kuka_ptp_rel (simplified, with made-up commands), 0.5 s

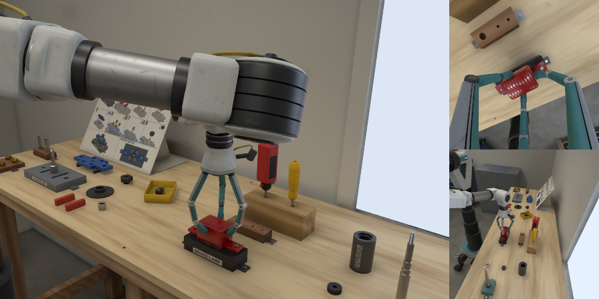R joints 82 49 -103 123 74 -77 -148, 474 -168 79, 1 0 -100, -71 -71 -1, 52, tips 0 -34 199, 26 15 199, -29 15 199. Torso joints 477. Base. Camera -68 -851 567, 60 74 -32, 78 -62 2

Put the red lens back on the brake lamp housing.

PTP_REL {A1 -0.06, A2 -0.05, A3 -0.01, A4 -0.08, A5 -0.04, A6 0.03, A7 -0.02}
GRIP(36.7)
